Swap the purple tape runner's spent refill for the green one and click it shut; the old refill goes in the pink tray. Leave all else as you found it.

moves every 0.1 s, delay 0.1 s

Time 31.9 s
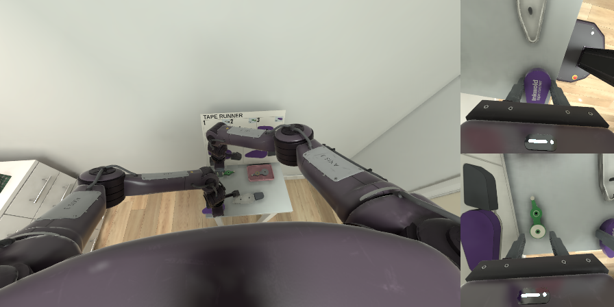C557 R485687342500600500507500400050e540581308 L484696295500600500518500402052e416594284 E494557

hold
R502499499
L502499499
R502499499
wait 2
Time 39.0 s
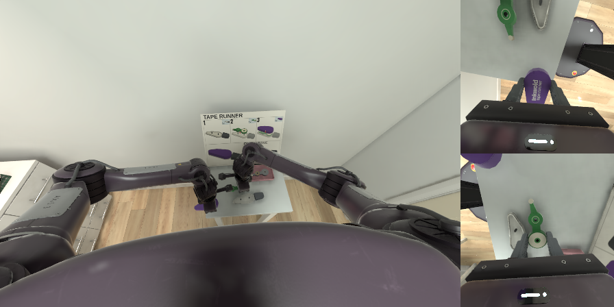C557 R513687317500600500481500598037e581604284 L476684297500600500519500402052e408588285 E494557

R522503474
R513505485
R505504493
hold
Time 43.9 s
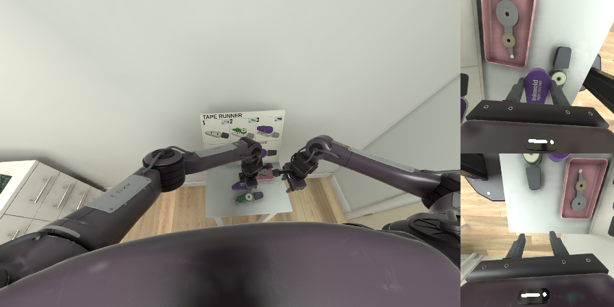C557 R563672316500600500482500598050e616577270 L519685322500600500518500402052e456587294 E494557

L497499499
R498499499
hold
hold
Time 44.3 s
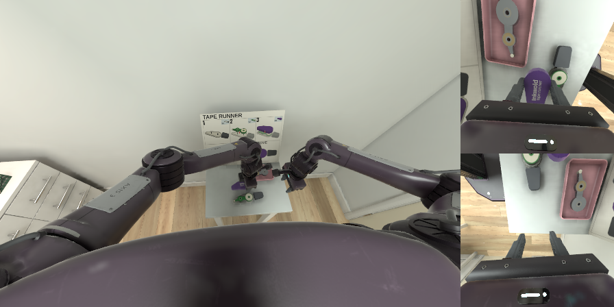C557 R563672316500600500482500598050e616577271 L518685322500600500518500402052e456587294 E494557

hold
L499499491501501498500
L500500482501500496500
L499502472501500493500
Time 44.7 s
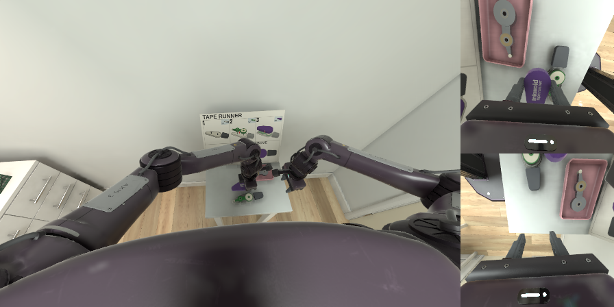C557 R563672315500600500482500598050e616577271 L518685318503600501518500402052e451589293 E494557

L499502467501500492500
L499506473501500494500
L500508485501500496500
L500506494
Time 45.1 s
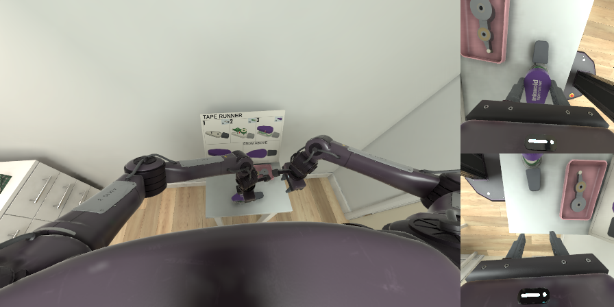C557 R563672316500600500482500598050e616577271 L519687308512599502518500402052e442593291 E494557

hold
hold
hold
L498504499
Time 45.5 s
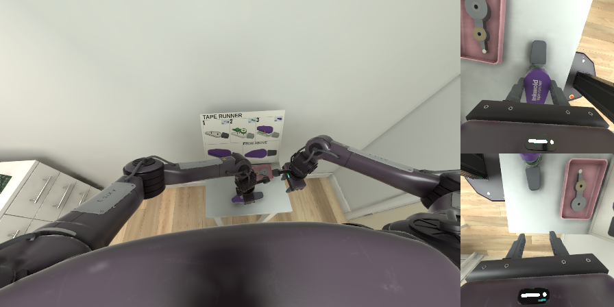C557 R563672316500600500482500598050e616577271 L519688307512599502518500402052e441594291 E494557

L498508499
L500508499
L500506499
L500503499
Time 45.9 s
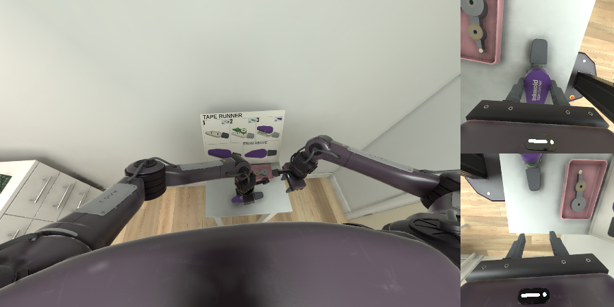C557 R563672316500600500482500598050e616577271 L519691308512599502518500402052e442595290 E494557

L501501499
L502500500
L503500500
L502501500500500503500
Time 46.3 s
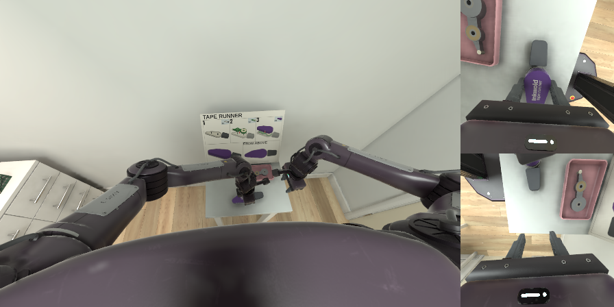C557 R563672316500600500482500598050e616577271 L520692308512599502518500402052e444595290 E494557

L501502500499500505500
L500503499499500506500
L500503499499500506500
L499503499499500505500
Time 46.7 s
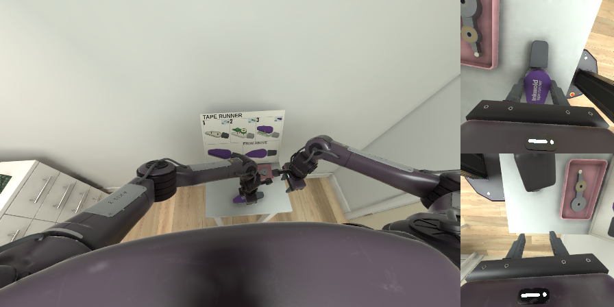C557 R563672316500600500482500598050e616577271 L520694308504600501518500402052e451595289 E494557

L498502499499500504500
L498504498
L498506499
L498509499
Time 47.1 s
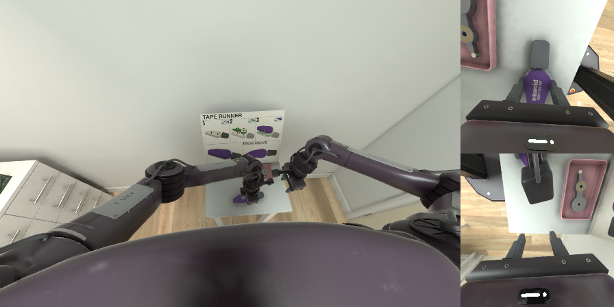C557 R563672316500600500482500598050e616577271 L520694308500600500518500402052e455594289 E494557

L498511499
L498511498
L498510498
L497505498
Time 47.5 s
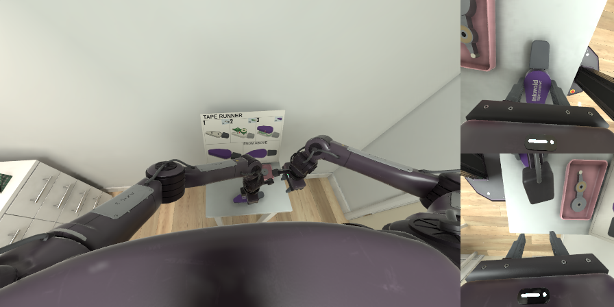C557 R563672316500600500482500598050e616577272 L521695309501600500517500402052e456595290 E494557

L497500498e501497502
L497496498
R499498498 L498492498
hold
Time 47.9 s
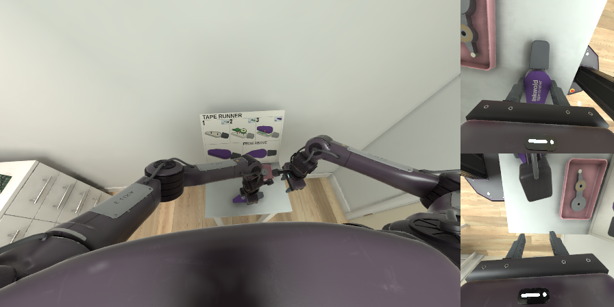C557 R563672316500600500482500598050e616577271 L520694308500600500518500402052e454594289 E494557

hold
L499499499
hold
hold
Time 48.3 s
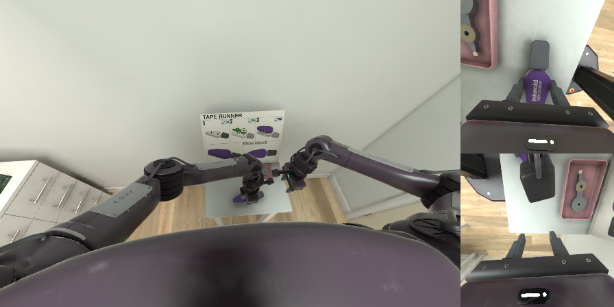C557 R563672316500600500482500598050e616577271 L520693308500600500518500402052e454593290 E494557

hold
L499501499
L499503499
L499503498
L499502499500500500516
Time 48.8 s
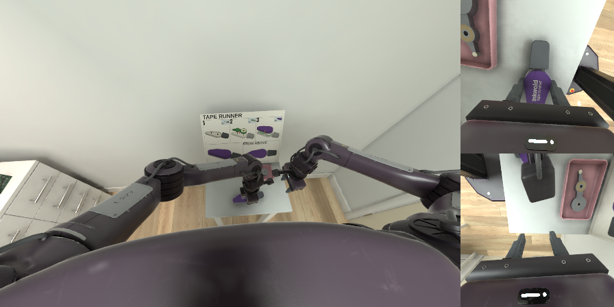C557 R563672316500600500482500598050e616577271 L520694308500600500518500402052e455594289 E494557

hold
hold
hold
hold
